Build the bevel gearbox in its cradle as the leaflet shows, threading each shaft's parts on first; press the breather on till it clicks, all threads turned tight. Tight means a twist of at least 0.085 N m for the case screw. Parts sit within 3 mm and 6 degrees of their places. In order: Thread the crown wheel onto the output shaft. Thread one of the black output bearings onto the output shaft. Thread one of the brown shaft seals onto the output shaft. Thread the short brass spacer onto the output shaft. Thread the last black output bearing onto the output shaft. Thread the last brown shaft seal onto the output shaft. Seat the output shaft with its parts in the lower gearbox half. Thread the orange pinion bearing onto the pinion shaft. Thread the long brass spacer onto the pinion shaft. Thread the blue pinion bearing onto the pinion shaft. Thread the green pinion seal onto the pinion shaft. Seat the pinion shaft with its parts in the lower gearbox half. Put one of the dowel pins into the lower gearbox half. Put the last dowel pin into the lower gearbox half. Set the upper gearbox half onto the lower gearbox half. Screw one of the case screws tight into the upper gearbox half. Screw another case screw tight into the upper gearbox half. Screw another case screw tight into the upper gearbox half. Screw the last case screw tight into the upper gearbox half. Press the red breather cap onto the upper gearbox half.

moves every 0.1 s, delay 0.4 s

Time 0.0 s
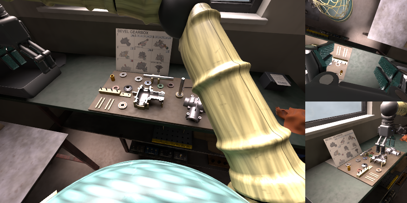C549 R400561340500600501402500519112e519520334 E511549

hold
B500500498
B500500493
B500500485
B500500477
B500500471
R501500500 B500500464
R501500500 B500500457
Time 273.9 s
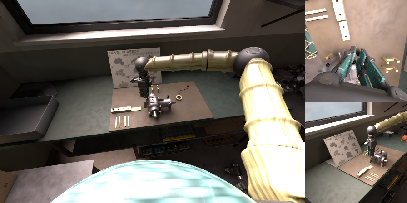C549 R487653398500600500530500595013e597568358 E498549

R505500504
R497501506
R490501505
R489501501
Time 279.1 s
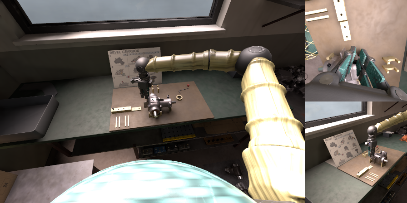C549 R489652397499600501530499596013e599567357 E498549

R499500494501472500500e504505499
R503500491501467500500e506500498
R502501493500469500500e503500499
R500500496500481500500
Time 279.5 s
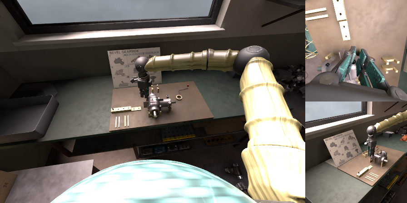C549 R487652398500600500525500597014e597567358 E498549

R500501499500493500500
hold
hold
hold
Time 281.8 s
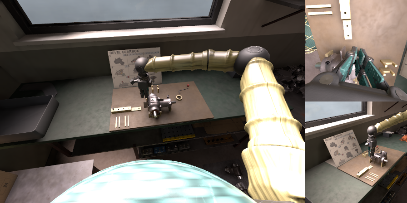C549 R488652397500600501525499597008e598567358 E498549

hold
R500501500500501500510
R500501500500500500506
hold
hold
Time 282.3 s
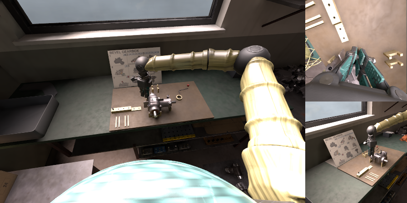C549 R488652398500600501545500589008e598567358 E498549

hold
hold
R499494500
R495488499
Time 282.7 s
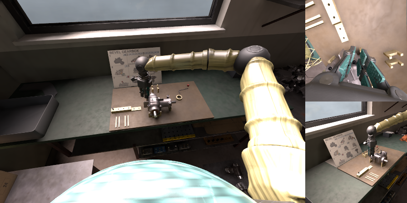C549 R488652398500600500546500589015e598567358 E498549

R481490493501498500500
R466498487500494500504e475503508
R454505485500486500500e463509511
R448511484500479500504
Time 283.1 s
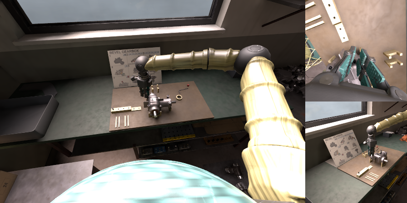C549 R488651398500600500546500589014e598567357 E498549

R446512483500475500500
R446511484500474500500
R446512483500476501500
R448512483500479501500
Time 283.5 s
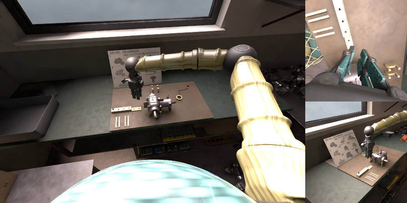C549 R472651393500600501531500595020e588568361 E498549

R457509486500487500500
R469506490500495500500e473508500
R485503494e487508500
Re499503501
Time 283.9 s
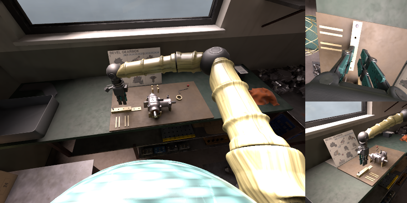C549 R448657386500600500494500600020e566571364 E498549

hold
R500500500
R499501500
R499505500
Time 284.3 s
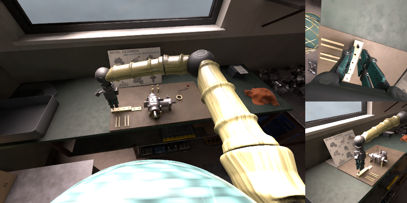C549 R437659382501600500486501599020e553575365 E498549

R500509500500500500497
R500513500
R500515500
R500512500
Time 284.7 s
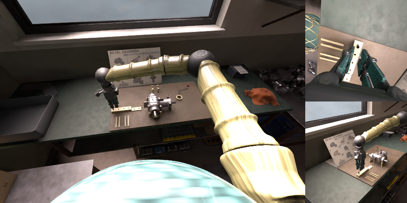C549 R437659382500600500486500599020e553575365 E498549

R500508500
hold
hold
R500499500501500500483
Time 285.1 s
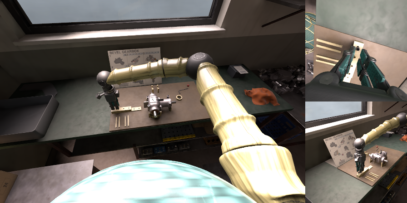C549 R437665382500600500486501599017e552577365 E498549

hold
hold
hold
hold
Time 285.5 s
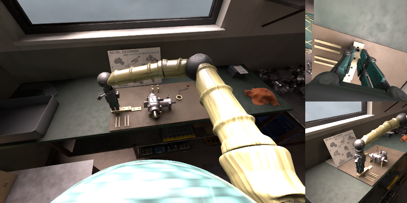C549 R437666382500600500486500599017e552579365 E498549

hold
R500493500
R501485500
R503477500
R508471499499501500500
R523466500499503500500
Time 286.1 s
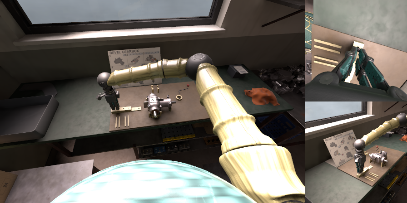C549 R437666382500600500486500599008e552578365 E498549

R540464500500505500500
R550464500500506500500e551481496
R554467500499506500500e554484493
R556473500499506500500
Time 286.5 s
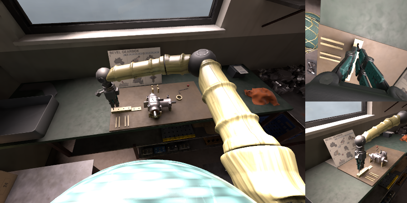C549 R439657382500600500487500599008e555573365 E498549

R559479500499507499500
R562485500499507499500
R564493499499506499500e557496481
R564498499499506499500e558501478
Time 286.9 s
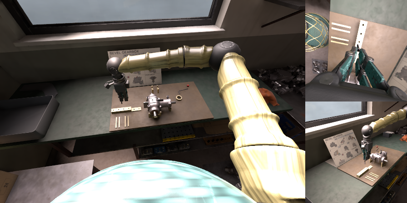C549 R459642382499600501495499600008e576564363 E498549

R564502500499507499500e557501475
R564504500499507499500e554502473
R563506499499506500500e553505470
R563508499499506500500e550505468
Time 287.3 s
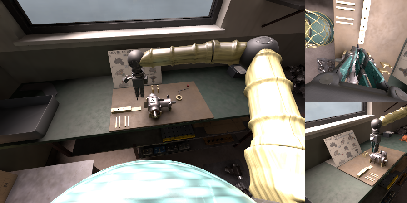C549 R486635382499600501504499600008e602558355 E498549

R561509500500507499500e547506467
R549507500500505499500e537506472
R534506499500503499500
R517503500500502499500
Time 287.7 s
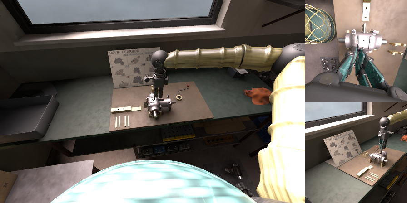C549 R517637382499600500515500599008e632560339 E498549

hold
hold
R499500500
hold
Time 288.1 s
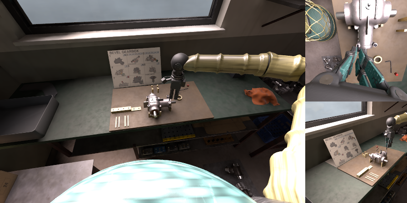C549 R535639382499600500522500598008e642562331 E498549

R496503500501500498500
R493506501503500496500
R493508501503500496500
R496508500502500497500
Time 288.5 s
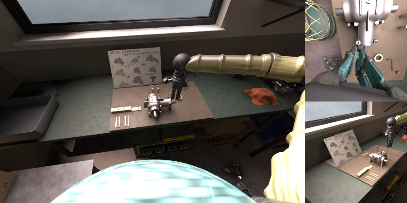C549 R537640382500600500522500597008e643562330 E498549

R499507500501500499500
R500506500
hold
hold
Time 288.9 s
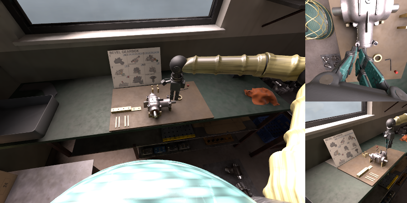C549 R535642382504600503522496597008e640562333 E498549

R501504501
R502502501
hold
R500502502
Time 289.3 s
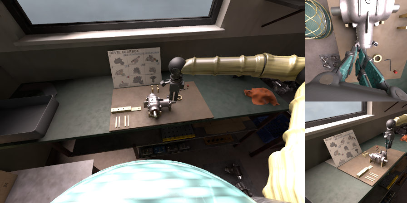C549 R534643382504600505522495597008e640562333 E498549

R499502502
R498502501
R498502500
R498502499
